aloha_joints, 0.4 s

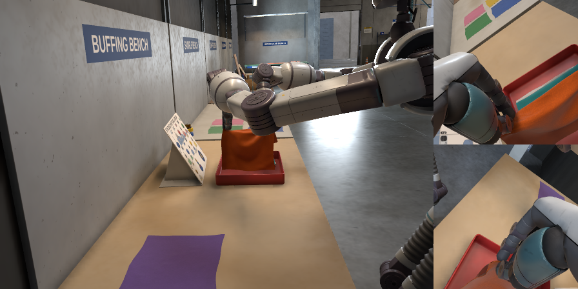R joints 79 67 -53 102 114 -87 -70, 596 -341 232, -1 0 -100, -22 98 0, 0, tips 23 51 152, 30 70 154, 6 72 154. L joints 96 -1 -67 63 77 -67 -21, 783 -298 235, 0 0 -100, -21 98 0, 0, tips 21 -54 151, 29 -67 154, 6 -66 153. Torso joints 489. Base. Camera 273 1367 586, 31 -92 -24, -95 -31 -5
[1.674, -0.017, -1.173, 1.100, 1.349, -1.178, -0.365, 0.00, 0.021, -0.054, 0.151, 0.029, -0.067, 0.154, 0.006, -0.066, 0.153, 1.374, 1.165, -0.927, 1.781, 1.992, -1.512, -1.226, 0.00, 0.023, 0.051, 0.152, 0.030, 0.070, 0.154, 0.006, 0.072, 0.154, 0.489, 0.000, 0.000, 0.000]

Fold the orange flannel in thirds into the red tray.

[1.666, -0.013, -1.176, 1.103, 1.345, -1.170, -0.368, 0.00, 0.024, -0.064, 0.147, 0.029, -0.059, 0.151, 0.006, -0.064, 0.152, 1.367, 1.165, -0.929, 1.783, 1.984, -1.505, -1.229, 0.00, 0.023, 0.062, 0.148, 0.030, 0.062, 0.150, 0.006, 0.068, 0.153, 0.490, 0.000, 0.000, 0.000]
